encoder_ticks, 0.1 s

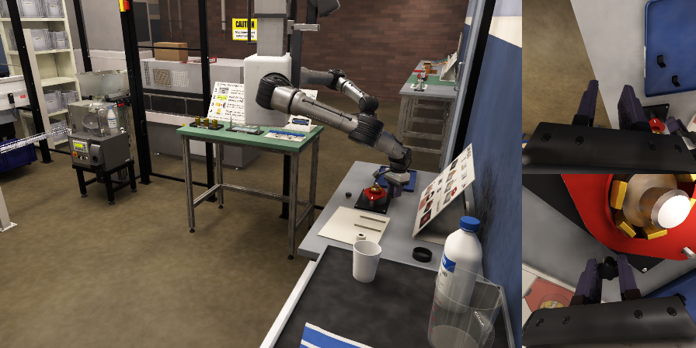R joints 76 17 -112 73 83 -61 -157, 561 -87 45, 0 0 -100, -61 79 0, 24. L joints 78 56 -96 117 76 -78 -63, 441 259 179, 0 -1 -100, 82 -58 1, 30. Torso joints 468. Camera 276 -1651 746, -17 91 -39, 98 19 1
2912,2245,776,2882,2996,1349,259,24,2931,2688,955,3381,2915,1157,1337,30,468

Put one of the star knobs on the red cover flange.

2962,2259,775,2974,3001,1320,269,0,2930,2688,954,3381,2913,1158,1337,30,469
